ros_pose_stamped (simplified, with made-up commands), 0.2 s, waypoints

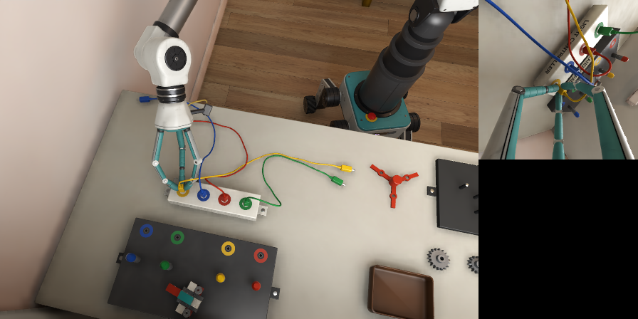R 446 -776 835, 69 -5 -72, 71 -7 70, 7, tips 0 -5 197, 11 7 199, -10 7 199. Base. Camera 690 -656 1556, -38 3 -93, 11 99 -1
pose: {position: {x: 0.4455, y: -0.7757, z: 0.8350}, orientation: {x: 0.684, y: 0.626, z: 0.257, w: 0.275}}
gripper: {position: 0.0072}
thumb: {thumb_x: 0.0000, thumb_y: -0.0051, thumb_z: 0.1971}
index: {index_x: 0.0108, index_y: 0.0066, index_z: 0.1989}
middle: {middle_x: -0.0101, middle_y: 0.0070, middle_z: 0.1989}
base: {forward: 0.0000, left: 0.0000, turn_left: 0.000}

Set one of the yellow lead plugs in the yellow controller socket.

pose: {position: {x: 0.4445, y: -0.7754, z: 0.8311}, orientation: {x: 0.686, y: 0.628, z: 0.252, w: 0.268}}
gripper: {position: 0.0000}
thumb: {thumb_x: 0.0000, thumb_y: -0.0023, thumb_z: 0.1961}
index: {index_x: -0.0010, index_y: -0.0002, index_z: 0.1947}
middle: {middle_x: 0.0010, middle_y: -0.0009, middle_z: 0.1947}
base: {forward: 0.0001, left: 0.0003, turn_left: 0.000}
